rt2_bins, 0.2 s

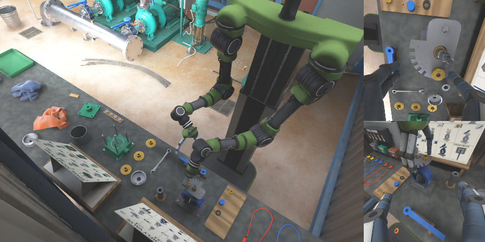R 448 -137 1045, 65 50 -57, 61 -80 0, 126, tips 0 -75 145, 12 74 147, -12 74 147. L 566 -43 1026, 0 0 -100, 100 4 0, 97, tips 0 58 145, 12 -56 147, -12 -56 147. Base. Camera 1039 209 2207, -51 -35 -79, -61 79 3

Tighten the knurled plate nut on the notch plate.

0 128 128 128 128 128 128 0 128 128 128 128 128 128 128 128 128 134 129 127 128 128 153 82 128 123 128 128 132 128 128 133 128 128 128 128
